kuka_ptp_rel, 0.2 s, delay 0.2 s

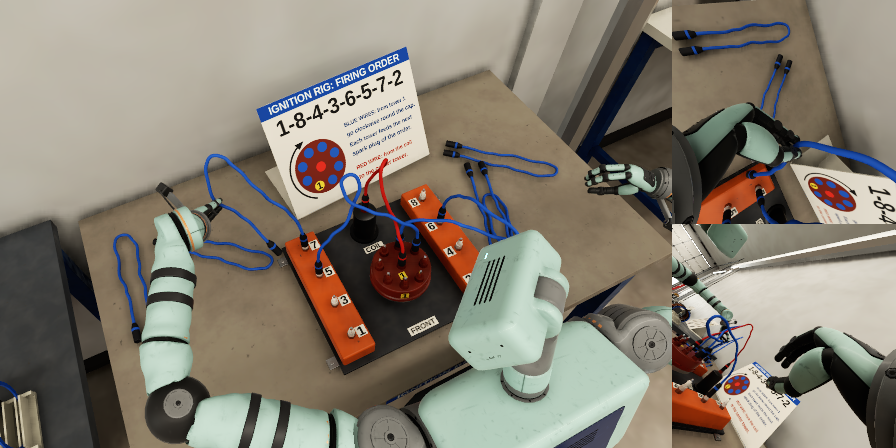R joints -44 72 60 111 -14 71 69, 361 -402 236, 51 71 -48, 24 42 87, 22, tips 12 22 104, 20 57 105, 5 57 105. L joints 109 85 -82 85 -87 64 -62, 678 310 221, 59 -75 -30, -16 -48 86, 2, tips 15 -28 105, 23 -42 105, 8 -44 106. Torso joints 138. Base. Camera 5 333 1052, 52 -23 -83, -44 -90 -3

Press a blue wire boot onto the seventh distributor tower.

R: PTP_REL {A1 0.03, A2 0.03, A3 -0.13, A4 -0.02, A5 0.00, A6 -0.01, A7 -0.07}
L: PTP_REL {A1 -4.46, A2 -1.56, A3 2.08, A4 -4.28, A5 7.60, A6 1.38, A7 -15.46}
L: GRIP(0.0)
